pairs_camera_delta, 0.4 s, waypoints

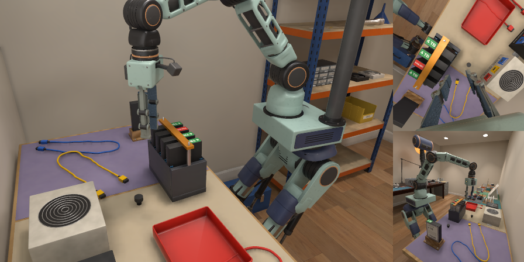R -126 -13 792, -2 89 46, -21 44 -87, 45. Base. Camera 569, 1 -90 -44

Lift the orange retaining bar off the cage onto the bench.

position x=+50 y=-21 z=+55 rotation rx=-0.9 ry=+38.2 rz=+19.3 grip=-1 | base forward=+0 left=+0 turn_left=+0.0
